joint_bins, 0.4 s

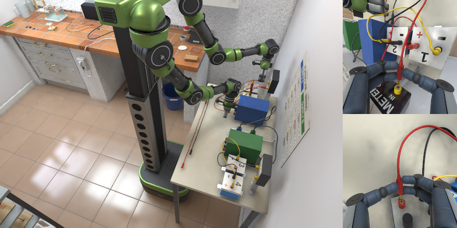R joints -54 24 52 -14 -96 -34, 381 182 34, 1 26 -97, 2 97 26, 5, tips 0 -11 127, 12 11 130, -12 11 130. L joints 28 22 75 -3 -97 -118, 542 389 172, 0 -61 -80, -1 80 -61, 5, tips 0 11 127, 12 -11 130, -12 -11 130. Torso joints 836. Base. Camera 418 -863 1180, -26 60 -76, 94 35 -4

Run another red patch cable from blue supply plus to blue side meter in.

132 133 120 127 132 125 0 128 128 128 128 128 128 128 128 128 126 133 120 128 131 130 0 128 128 128 128 128 128 128 128 128 128 128 128 128
